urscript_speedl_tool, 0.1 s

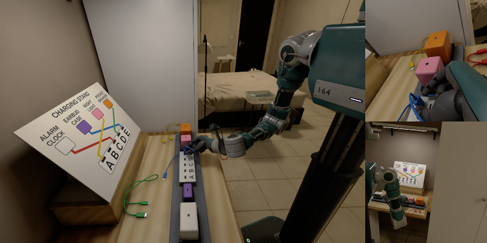R 1 473 585, -85 53 0, 2 3 100, 9, tips 15 30 124, 15 64 125, 6 43 73, -10 41 62, -21 39 58. Base. Camera 556, -2 49 87, 100 5 0

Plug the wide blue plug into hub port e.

speedl(in_tool([0.008, 0.002, -0.095, 0.00, 0.00, 0.00]), a=5)
rq_move(227)
set_thumb([0.014, 0.007, 0.003])
set_index([0.000, 0.000, 0.000])
set_middle([0.000, 0.002, 0.021])
set_ring([0.000, 0.000, 0.000])
set_little([-0.003, -0.001, 0.014])
set_base([0.000, 0.000, 0.00])
